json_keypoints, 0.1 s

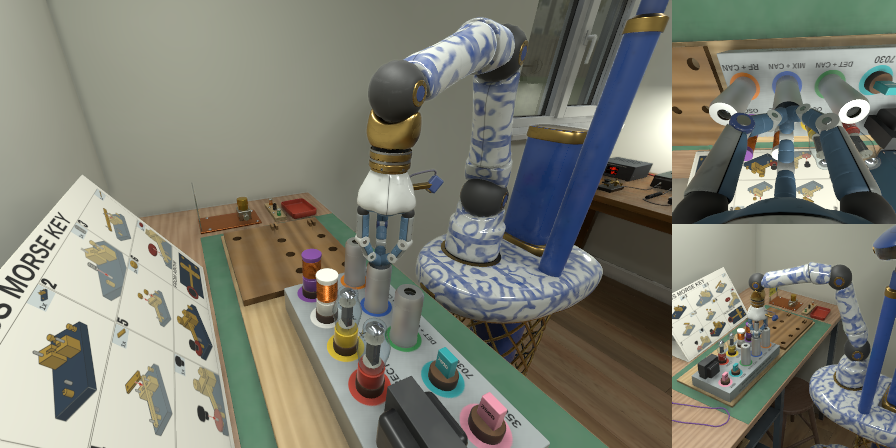R 464 163 166, 0 -1 -100, 49 87 -1, 0, tips 0 -2 144, 5 6 145, -4 6 147. Base. Camera 704 531 434, -36 -83 -44, -92 39 1
{"arm": {"points": [463.7, 164.0, 285.8, 459.1, 154.2, 165.9, 469.0, 171.6, 165.7], "thumb": [0.0, -1.9, 144.0], "index": [5.4, 5.6, 145.3], "middle": [-3.5, 6.2, 146.9]}, "base": [0.0, 0.0, 0.000]}

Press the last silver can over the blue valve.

{"arm": {"points": [467.1, 168.2, 266.7, 446.6, 132.2, 147.2, 485.9, 201.9, 146.2], "thumb": [0.0, 32.0, 113.8], "index": [-34.6, -20.4, 97.3], "middle": [37.4, -21.4, 92.7]}, "base": [0.1, 0.2, 0.000]}
